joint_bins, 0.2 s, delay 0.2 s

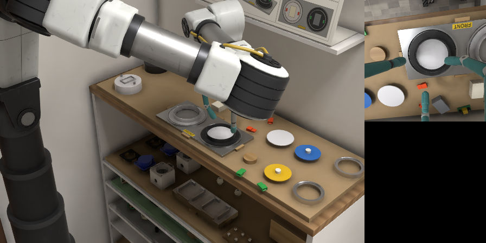R joints 56 55 -77 123 60 -86 14, 488 -223 939, 9 -1 -100, 61 79 5, 80, tips 0 -46 199, 40 23 200, -40 23 200. Torso joints 497. Base. Camera -375 -1000 1688, 56 63 -55, 74 -67 -2

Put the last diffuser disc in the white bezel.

124 131 125 118 105 141 137 138 128 125 128 131 130 128 125 130 128 128 128 128 128
